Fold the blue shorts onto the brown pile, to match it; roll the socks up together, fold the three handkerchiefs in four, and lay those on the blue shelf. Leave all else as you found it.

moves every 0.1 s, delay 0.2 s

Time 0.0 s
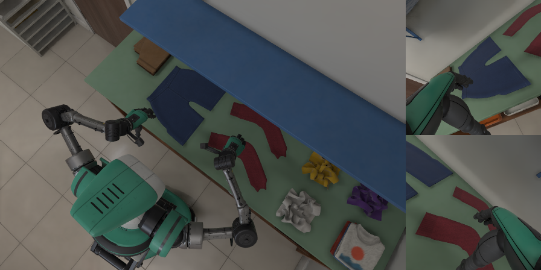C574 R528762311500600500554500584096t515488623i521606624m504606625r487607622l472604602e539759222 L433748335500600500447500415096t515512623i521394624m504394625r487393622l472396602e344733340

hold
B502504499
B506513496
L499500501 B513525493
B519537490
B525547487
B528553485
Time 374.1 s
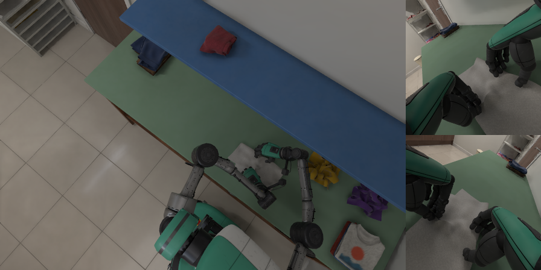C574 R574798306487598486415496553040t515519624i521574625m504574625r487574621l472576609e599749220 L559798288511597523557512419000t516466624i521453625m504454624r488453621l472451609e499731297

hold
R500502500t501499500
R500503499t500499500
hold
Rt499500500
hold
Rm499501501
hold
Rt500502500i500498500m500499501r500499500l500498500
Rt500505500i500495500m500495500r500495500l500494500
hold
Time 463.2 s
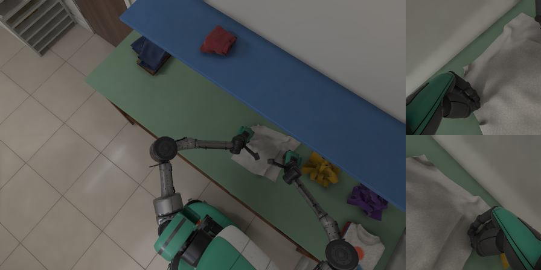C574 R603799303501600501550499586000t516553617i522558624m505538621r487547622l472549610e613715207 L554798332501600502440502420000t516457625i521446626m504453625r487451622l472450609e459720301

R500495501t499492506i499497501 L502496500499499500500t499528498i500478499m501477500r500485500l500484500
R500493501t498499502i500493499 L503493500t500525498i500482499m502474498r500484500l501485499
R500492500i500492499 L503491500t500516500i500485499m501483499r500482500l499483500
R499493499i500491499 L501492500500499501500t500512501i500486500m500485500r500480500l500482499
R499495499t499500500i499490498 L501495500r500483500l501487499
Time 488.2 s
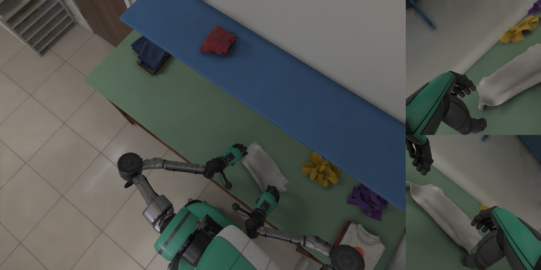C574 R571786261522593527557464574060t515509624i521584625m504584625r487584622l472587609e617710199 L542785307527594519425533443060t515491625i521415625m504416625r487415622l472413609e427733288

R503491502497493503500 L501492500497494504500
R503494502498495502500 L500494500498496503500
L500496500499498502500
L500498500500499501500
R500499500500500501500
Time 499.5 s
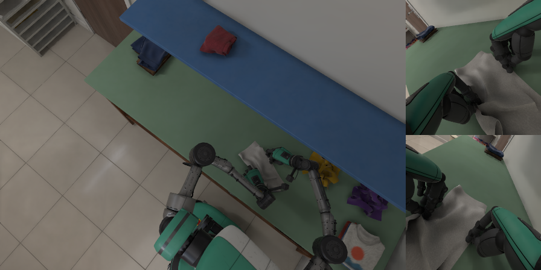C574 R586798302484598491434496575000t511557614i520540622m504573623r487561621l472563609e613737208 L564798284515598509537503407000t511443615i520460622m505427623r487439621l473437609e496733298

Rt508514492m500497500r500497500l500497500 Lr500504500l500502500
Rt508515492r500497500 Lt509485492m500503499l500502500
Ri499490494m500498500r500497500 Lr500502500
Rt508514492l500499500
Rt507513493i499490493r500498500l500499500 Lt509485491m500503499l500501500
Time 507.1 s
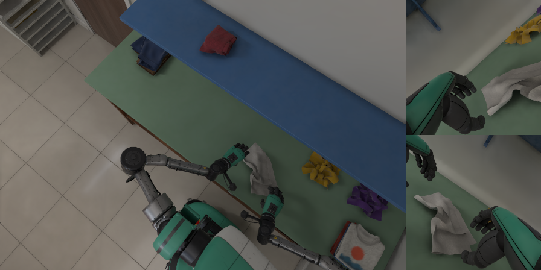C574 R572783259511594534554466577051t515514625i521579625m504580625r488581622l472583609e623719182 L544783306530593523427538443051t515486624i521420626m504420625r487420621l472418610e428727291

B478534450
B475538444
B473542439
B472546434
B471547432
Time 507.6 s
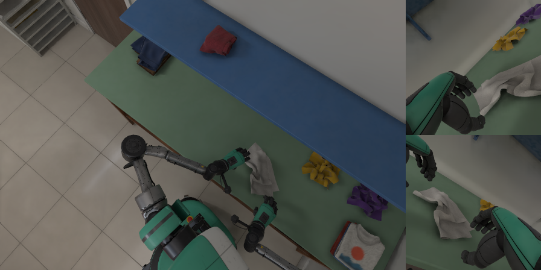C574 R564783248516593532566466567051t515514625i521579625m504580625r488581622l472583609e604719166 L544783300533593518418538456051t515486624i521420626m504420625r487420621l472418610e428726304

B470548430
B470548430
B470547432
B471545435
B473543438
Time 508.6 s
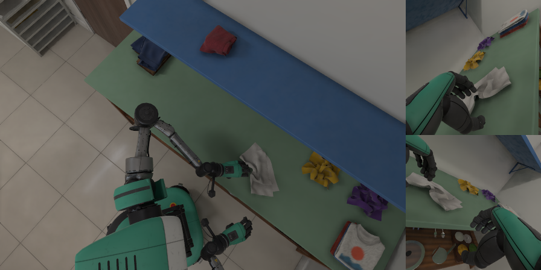C574 R537783228529593521589466531051t515514625i521579625m504580625r488581622l472583609e536719136 L541783284538593501407538496051t515486624i521420626m504420625r487420621l472418610e439726338

B492512482
B496506491
hold
hold
hold
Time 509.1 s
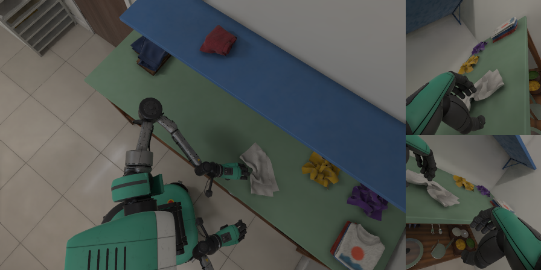C574 R532783226530593519591466524051t515514625i521579625m504580625r488581622l472583609e521719135 L540783281538593499407538503051t515486624i521420626m504420625r487420621l472418610e443727344

hold
R506499505499500501500t500502500i500498500m500498500r500498500l500499500 L503499505500500501500t500498501i500502500m500502500r500502500
R514498511499500502500t500504500m500499500r500496500l500496500 L507498511500500503500t501496500m500501500r500504500l500504500
R523497518498501503500t501517497i500492499m500496499 L512497518500500505500t501484498i500508499m500504499
R528497523497501504500t500501500i500499500m500499500e505494519 L515497522500500506500t500499500i500502500m500501500e500500500
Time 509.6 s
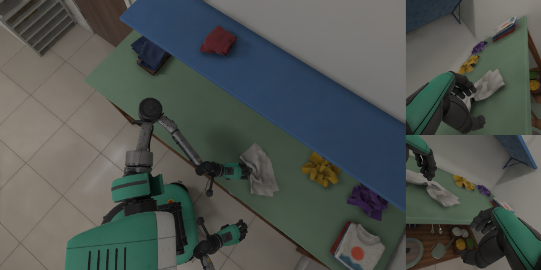C574 R534783228529594518591467525049t515515625i521578625m504579625r488580622l472582609e521719135 L541782282537593499407537503049t515485624i521421626m504421625r487421621l472418610e443726344

R531497526497501505500t501512498i500493499m500495499e505493523 L517497524500500507500t501489498i500507499m500505499
R531497526497501505500t500494501i500502500m500499500 L517499525500500507500t500506501i500498500m500501500
R530498526497501505500 L518498524501500506500i500498500
R529499526497501505500t499492501i500503501 L518500523501500507500m500499501
R529499527497501505500m500500501 L519499523500500507500
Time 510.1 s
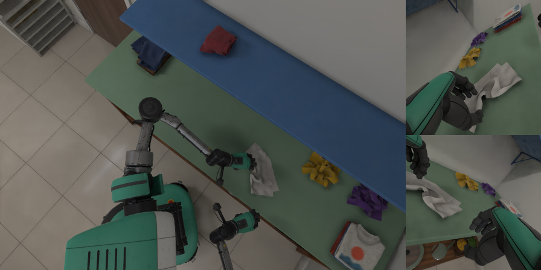C574 R548781239521597513594476524036t516524624i521573625m504575625r488577622l472579609e524716144 L549782294526597499403526503036t516477624i521427625m504425625r487424621l472422610e444725343

R529500527497502505500e504500530 L519500524500500507500
R529504528496502505500e503502534 L520503524501500507500
R530507529496502505500e502506537 L522507524501500507500
R529511528496502505500 L524510522500500506500
R526515526496502505500 L522516519500500507500
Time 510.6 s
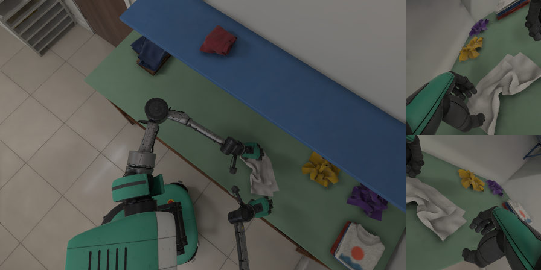C574 R563783253511599506596488523043t515518624i521575626m504576626r488577622l472579609e527717159 L559782305513599500401513503043t515482624i521424625m504424626r487424621l472422610e451722342

R520518521497502505500 L517518514501500506500e525498491
R513519515498502504500 L511518508501500505500e520498492
R507517509499502503500 L506516504
R504514505499501502500 L503514501500499502500
R502508502 L501508500
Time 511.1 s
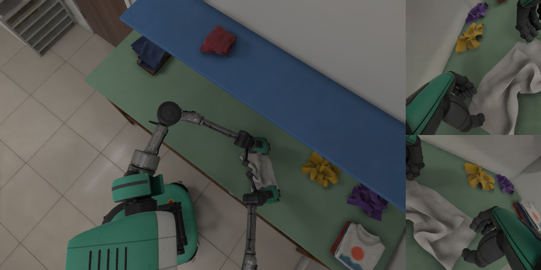C574 R573791264502600500598498520043t515518624i521575626m504576626r488577622l472579609e526724176 L567791313502600500400502504043t515482624i521424625m504424626r487424621l472422610e463720338

hold
hold
R500500499
hold
hold
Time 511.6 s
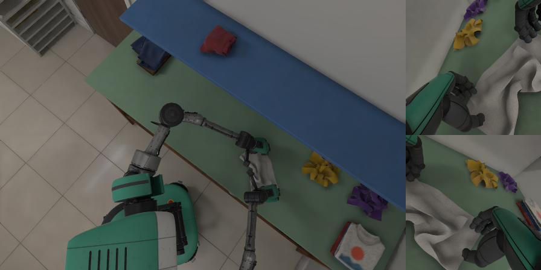C574 R574794265500600500598500520043t515518624i521575626m504576626r488577622l472579609e526727179 L568794313500600500400500503043t515482624i521424625m504424626r487424621l472422610e465721337

hold
R500500499
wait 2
R500500500
hold
R500501500 L500501500
R500502500500501500500 L500503499
R500504500 L500504498
R501504500 L501504498501501500500
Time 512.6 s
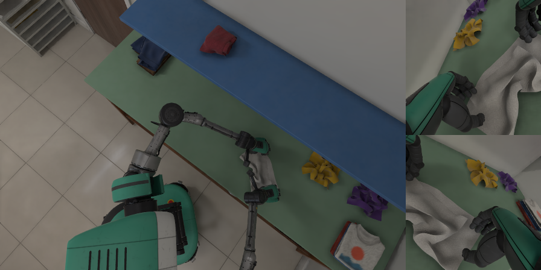C574 R574794264500600500598500519043t515518624i521575626m504576626r488577622l472579609e526727179 L568794313501600500400501503043t515482624i521424625m504424626r487424621l472422610e466721337

R501504499 L501505498
R501504499 L501505498
R501503499 L500504499
hold
hold
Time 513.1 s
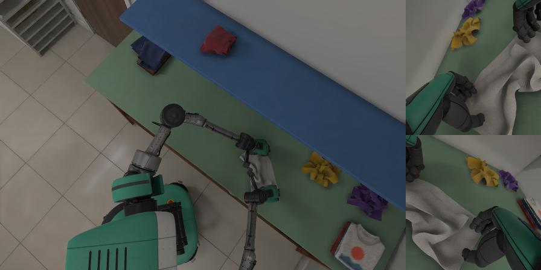C574 R575797264500600500598500519043t515518624i521575626m504576626r488577622l472579609e526728180 L569797312500600501400500504043t515482624i521424625m504424626r487424621l472422610e467722336

hold
hold
hold
R499499500 L500499499
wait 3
R500500500 L500500499
R500501500 L500502500
R500503500 L500503500
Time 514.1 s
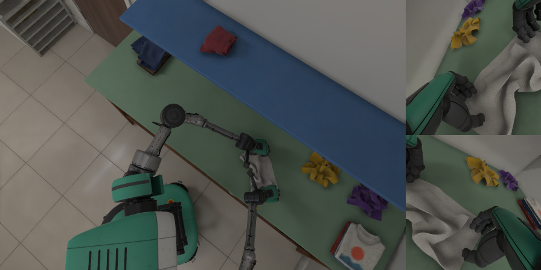C574 R575797264500600500598500519043t515518624i521575626m504576626r488577622l472579609e526729180 L569797312501600501400500504043t515482624i521424625m504424626r487424621l472422610e467722336

R499503500 L499503500
R499503500 L499503500
R499503500 L499503500
R500503500 L500504500
R500504500
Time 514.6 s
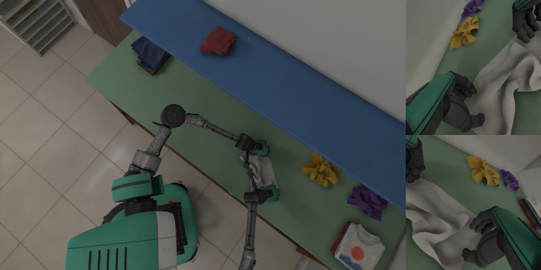C574 R575798264500600500598500519043t515518624i521575626m504576626r488577622l472579609e526729180 L569798312501600501400501504043t515482624i521424625m504424625r487424621l472422610e467722336

L499504500
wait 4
Rm499500500
Rt500501500
hold
Lm500501500
Rt500505500i500495500m500495500r500495500l500495500 Lt500494500i500505500m500505500r500505500l501504500
L500505500
Ri500494500m501495500r500495500l501495500 Li500505500m500505500r500505500l500504500
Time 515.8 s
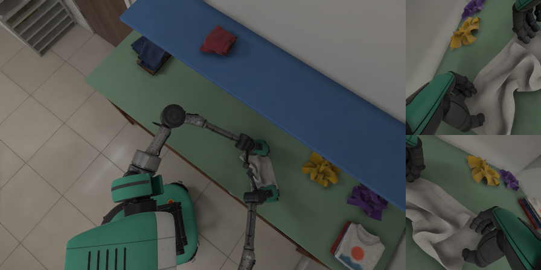C574 R575798264501600500598499519043t515518624i521575626m503575625r488577622l472579609e526730180 L569798312501600501400501504043t515482624i521424625m504424625r487424621l472422610e467722336

Rt500505500i500494500m501495500r500495500l501495500 Lt500495500i500505500m500505500r500505500l500504500
Rt500505500i500494500m500495500r500495500l500495500 L499504501t501495500i500505500m500505500r500505500l500504500
Rt500505500i500493500m500495500r500495500l500495500 Lt501494500i500505500m500505500r500505500l500504500
Rt500506500i500492500m500495500r500495500l500495500 L500505501t501494500i500505500m500505500r500505500l500505500
R500503500t500506500i500492499m500495500r500495500l500495500 Lt500493500i500506500m500505500r500505500l500505500
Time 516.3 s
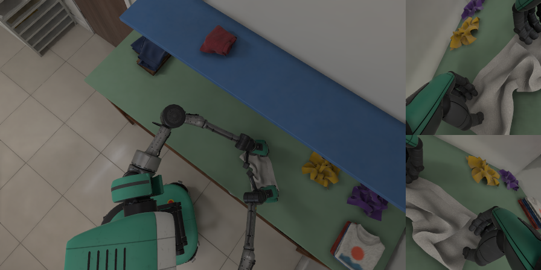C574 R575798264501600500598499519032t515522625i521570626m504568625r488568622l473570609e526730180 L569798311501600501400501504032t514478625i521431626m504431625r487432621l473428610e467722336

Rt500506500i500491499m500495500r500495500l500495500 Lt500492499i500506500m500505500r500505500l500506500
R500504500t500506500i500492499m500495500r500495500l500495500 L500504501t501497499i500506500m500505500r500505500l500506500
Rt500507500i500494500m500494500r500495500l500495500 Lt501499499i500506500m500505500r500505500l500506500
Rt501503499i500494500m500494500r500495500l500494500 Li500507500m500505500r500505500l500506500
Ri500494500m500494500r500495500l500494500 L499505501i500508499m500505500r500505500l500506500
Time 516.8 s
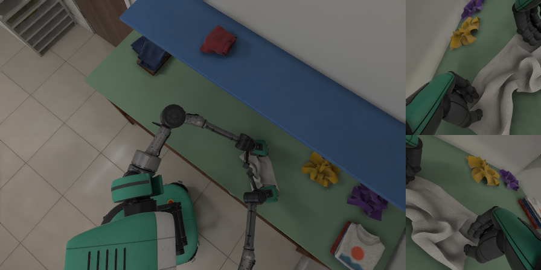C574 R575798264500600500598500519018t514527625i521558626m504560626r488561622l472563609e526730180 L569798311501600501400501504019t515472625i521438626m504439625r487440621l472437610e467722336

Ri500494499m500494499r500495500l500494500 Li500509499m500505500r500505500l500506500
R500503500i500493499m500494500r500495500l500494500 Li500505499m500506500r500505500l500506500
Rt500501500m500495500r500495500l500494500 Li500502499m500506500r500505500l500506499
R499503500t501508499m500499499r500494500 Lm500506500r500505500l501505499
Rt502525492i498490495m501495496 Lt500491499i500505499m500502499r500504500
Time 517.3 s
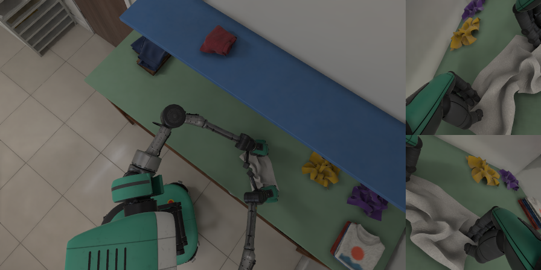C574 R575798264500600500598500519007t515529624i521550625m504550625r488553622l472553610e526730180 L569798312501600500400501504012t515474624i521446626m504447626r487447622l472446610e467722336

R500504500t504538483i497482491m501491494 Lt502475493i499514495m501504497
Rt505538480i498480489m501490495 L499505501t504463484i498521491m501508495
Rt506537480 Lt505464481i497521489m501510494
R500503500t506537480i497479488m501490495
Rt506538480i497478488 L499505501i497522489m501510495
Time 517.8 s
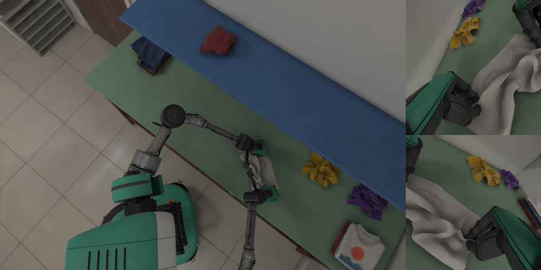C574 R575798264500600500598500519000t514536623i521547625m503546624r488547622l472549609e525730180 L569798312501600500400501504000t515464623i521451625m504453624r487453622l473451609e467722336

R500504500m502490495 L499505500500500501500t505465481i497523488m502510495
R501501500 L501501500500500500500t505465481m502511495
Lt505463481i496524487
Rt506538479 L501501501
R500501500
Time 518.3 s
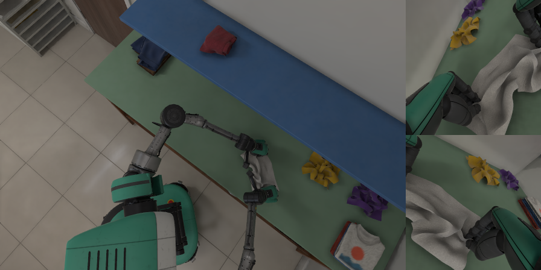C574 R575798264500600500598500519000t515536623i521547625m505546624r488547622l472549609e526730180 L569798312501600500400501504000t515462623i521450625m503455624r487453622l473451609e467722336

Lt505464480
hold
hold
hold
hold
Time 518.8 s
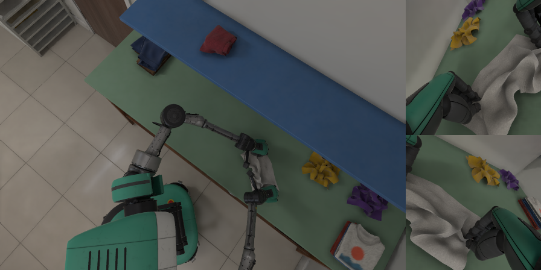C574 R575798264500600500598500519000t515536623i521547625m505546624r488547622l472549609e526730180 L569798312501600500400501504000t516460623i522449626m503455625r487453622l473451609e467722336

hold
hold
hold
hold
hold
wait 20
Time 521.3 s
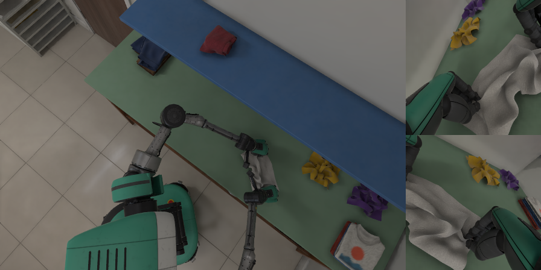C574 R575798264500600500598500519000t515536623i521547625m505546624r488547622l472549609e526730180 L569798312501600500400501504000t516459622i523448626m503454625r487453622l473451609e467722336

hold
hold
hold
hold
hold
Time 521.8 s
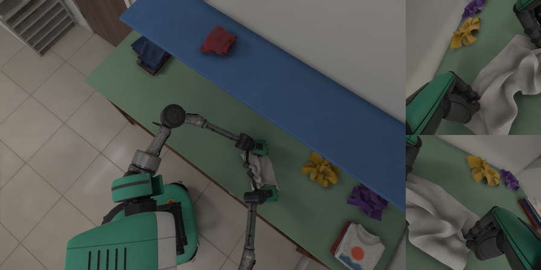C574 R575798264500600500598500519000t515536623i521547625m505546624r488547622l472549609e526730180 L569798312501600500400501504000t516459622i523448626m503454625r487453622l473451609e467722336

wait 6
R500495500 L500496500
R500489500 L500489500
R500480500501501499500 L500480500500501499500
R499474499 L499474499500502499500
R496471498501502497500 L498472500501503498500
R492473497501502497500e500482492 L497473501501504497500
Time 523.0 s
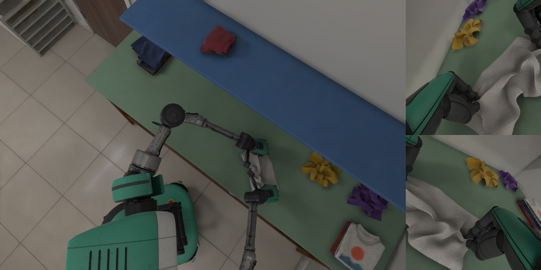C574 R575795264500600500598499518000t515536623i521547625m505546624r488547622l472549609e526728179 L569794312501600500400501504000t516459622i523448626m503454625r487453622l473451609e466722337

R489474496502502496500 L496474500501504497500
R487474494502502497500 L495474501501504497500
R484475494502502497500 L496475500501505496500
R502503501500500500500 L499500500500500500500
hold
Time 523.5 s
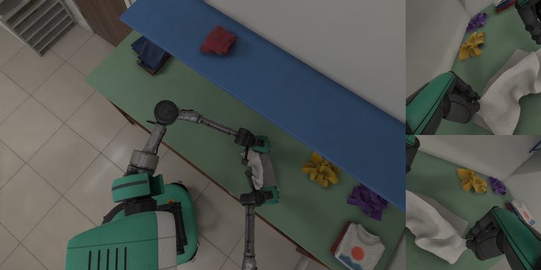C574 R571780263506600503599493515000t515536623i521547625m505546624r488547622l472549609e526720174 L568781312506600501401506510000t516459622i523448626m503454625r487453622l473451609e461719338

hold
R500499500
hold
hold
hold
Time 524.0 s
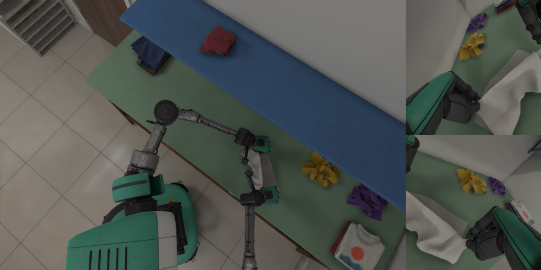C574 R571781263506600503599493515000t515536623i521547625m505546624r488547622l472549609e526721174 L568781312506600501401506510000t516459622i523448626m503454625r487453622l473451609e460719339

hold
hold
hold
hold
hold
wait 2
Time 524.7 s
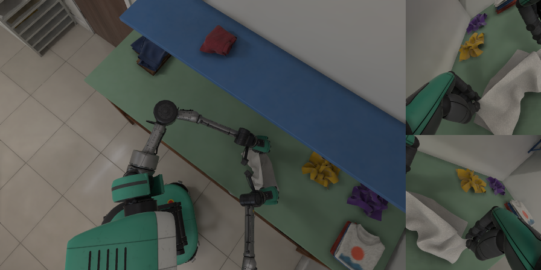C574 R571781263506600503599493515000t515536623i521547625m505546624r488547622l472549609e526721174 L568781312506600501401506510000t516459622i523448626m503454625r487453622l473451609e460719339

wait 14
R498496499t504532484i497481490m501491495 L499495499500501500500t503473486i496523489m502509495
R495491497500500499500t504527488i497484492m500493496 L498491499500502499500t503477490i496521491m502507496
R491485496501501498500t503524490i498486493m501494497 L496485500501503498500t502481492i497519492m501506497
R488482495501502498500t503521492i498488494m502495498e499487493 L495482500501503497500t502483494i497517493
R487480495501502498500t502519493i498489495m502496498e498484493 L495480499501504497500t501485494i498516494m500505497
R487480495501503498500t503518494 L496481499500504497500t501486495
R486481496502504497500t502517495i500489496 L497481498501504496500t500487495i495514495
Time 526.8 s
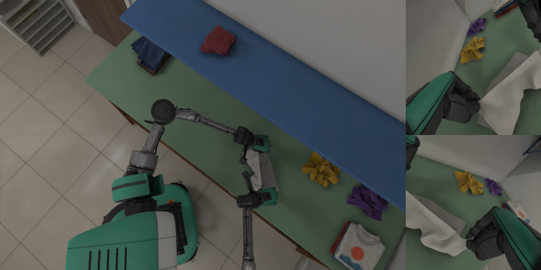C574 R568776262508600504599491514000t514536623i520548625m504546625r488547622l472549609e526718172 L566776312509600502401508513000t516460623i522448626m503454626r487453622l473451609e458719339

R485482496502506497500t502516495m500496498 L497482498501505496500
R484481497502506497500 L496481498501505496500t500488496i497513495m501504498
R484482498501506497500t502515495i500490496 L496482498500505497500t501489496
R483483498501506497500 L496482498500505497500
R483482498501506497500i499490496 L497482497500506497500
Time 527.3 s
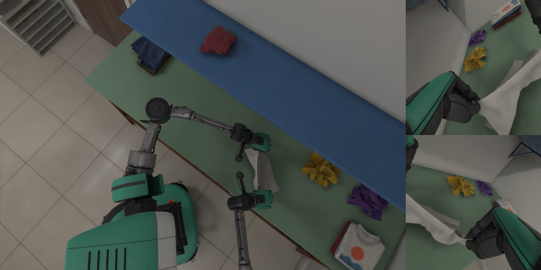C574 R561766260514599506599486505000t515536624i520549625m504546625r488547622l472549609e525712170 L565767311515599502403515521000t516460623i521448626m503454625r487453622l473451609e453719341

R482483498501506497500 L497483497501505496500
R482483499501506497500e495486506 L497483497501505496500
R481484500502506497500 L496484497501505496500i496512495m501503498
R482484500502506496500 L496485497500506497500t499489496e493498500
R481485500501507496500i499491496 L497485497500506496500
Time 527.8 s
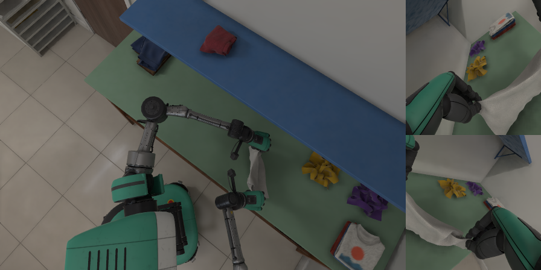C574 R552758259521598507598480495000t515536624i521548625m504546625r488547622l472549609e523707172 L563758310522598502407520530000t517461624i524449626m503454625r487453622l473451609e450719342

R481486500500508497500 L497485497500507496500
R480488501500510497500 L497487496500508496500
R480487502500511496500e489487520 L498488495499508496500
R479488503500511496500e485482522 L499489494499508496500
R479488503500511496500e485484521 L499489494499509496500
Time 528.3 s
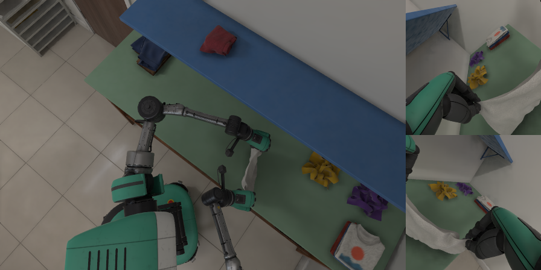C574 R543750259528596506595474481000t515535625i522547624m504546625r488547622l472549609e520702178 L562750308529596499413526541000t516461624i521449626m504454625r487453622l473451609e447719342

R480490503500510496500e487490520 L499489493499508496500
R483492503500508497500 L499492494499507497500
R487494502500506497500 L500494495499505498500
R491495501500504498500 L501495497499504499500
R495498500500503499500 L500498498500502499500
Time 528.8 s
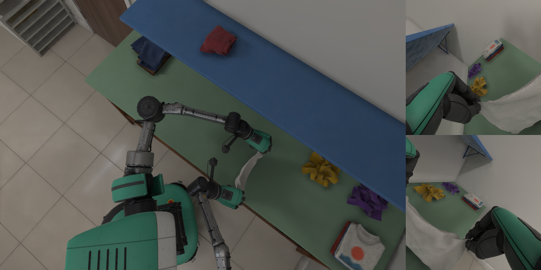C574 R532745261535594500587467463000t515535625i522547624m504546625r488547622l472549609e513695189 L561745305535593493422533553000t516461624i521450625m504454625r487453622l473451609e446720343

R498499500
hold
L500499500
hold
hold
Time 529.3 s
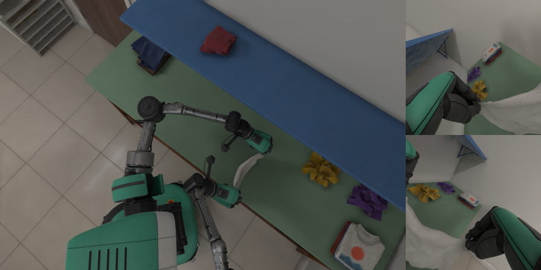C574 R530744261537593499585466460000t515535625i522547624m504546625r488547622l472549609e513695191 L561744304536593492424534555000t516461624i521450625m504454625r487453622l473451609e447720342

hold
hold
hold
hold
hold
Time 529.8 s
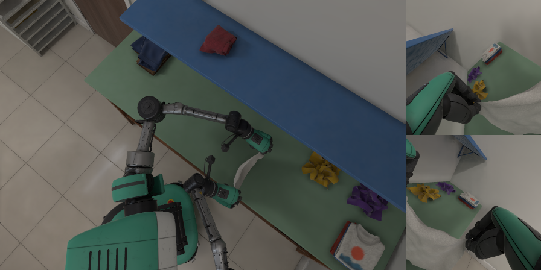C574 R530744261537593499585466460000t515535625i522547624m504546625r488547622l472549609e513695191 L562744304536593492424534555000t516461624i521450625m504454625r487453622l473451609e447720342

hold
hold
hold
hold
hold
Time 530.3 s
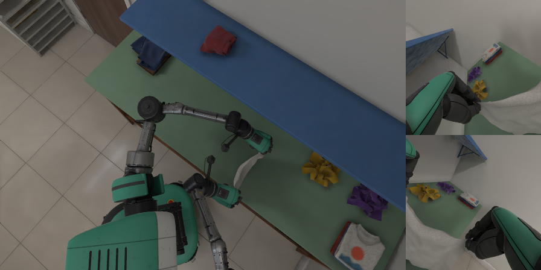C574 R530744261537593499585466460000t515535625i522547624m504546625r488547622l472549609e513695191 L562744304536593492424534555000t516461624i521450625m504454625r487453622l473451609e447720342

hold
hold
hold
hold
hold
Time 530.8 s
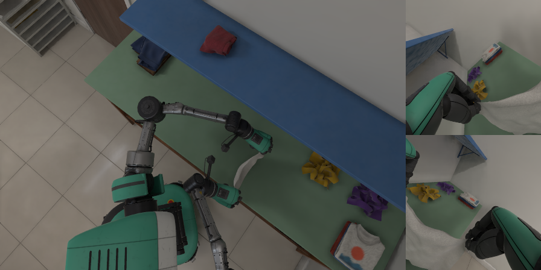C574 R530744261537593499585466460000t515535625i522547624m504546625r488547622l472549609e513695191 L562744304536593492424534555000t516461624i521450625m504454625r487453622l473451609e447720342

hold
hold
hold
R503501499 L504501499500501500500
R506503498500502501500 L508503498500502501500
R509505496500503501500 L514506497501503501500
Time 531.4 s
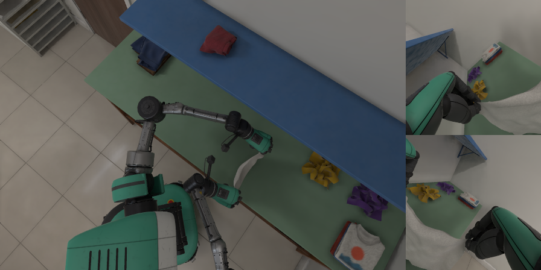C574 R530744261537593499585466460000t515535625i522547624m504546625r488547622l472549609e513695191 L562744304536593492424534555000t516461624i521450625m504454625r487453622l473451609e447720342

R511507495500504501500 L517508496501504501500
R513509493501504502500 L518508495501504501500
R513509493501505502500 L516509494501504501500
R512510492 L514510492501503502500
R511511492500502502500 L513511491501502502500e516497494
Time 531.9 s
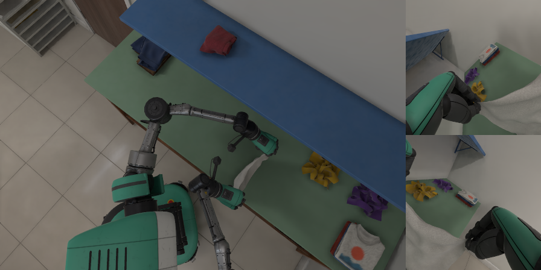C574 R536748258534594497584468455000t515535625i522547624m504546625r488547622l472549609e515698189 L569747302533594491427532560000t516461624i521450625m504454625r487453622l473451609e457719340

R511513491500501503500 L512513491501501502500e515497494
R512513491 L512513491501501502500e516498493
R512514491500500502500e507508491 L512514492500500502500e514501494
R511513491500501502500e505504492 L511513491500500502500e513500494
R511516491500501503500e502500494 L510517491500500503500
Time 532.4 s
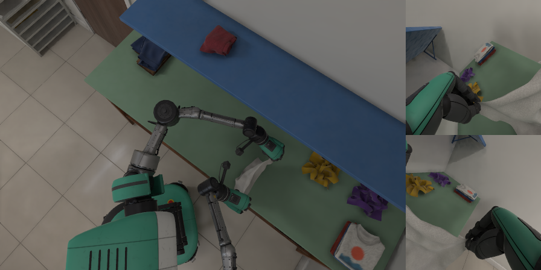C574 R542754254531595496583471453000t515535625i522547625m504546625r488547622l472549609e518701185 L576754297529595491428528563000t516461624i521450625m504454625r487453622l473451609e465718336

R512513492500500502500e499493494 L512513491
R511514491499500502500e501497493 L511514492500500501500
R511513491e503502494 L511514492500501501500
R511514491499500501500e504505494 L511514491500501501500
R511514491499500501500 L511515491500500501500
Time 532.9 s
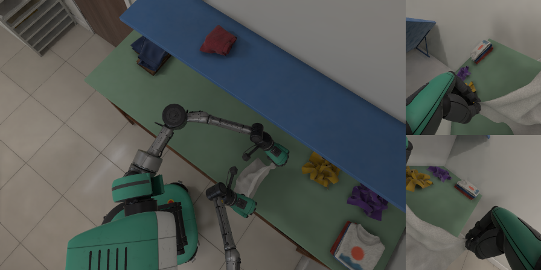C574 R547761250527596496584474452000t515535625i522547625m504546625r488547622l472549609e519701182 L581761293526596491427526563000t516461624i521450625m504454625r487453622l473451609e471719334

R512514491499501501500 L512514492500500501500
R512513492500501501500 L511513491499500501500
R511514491500500501500 L511513491
R510513491 L511513491500500500500
R511513491 L512513491
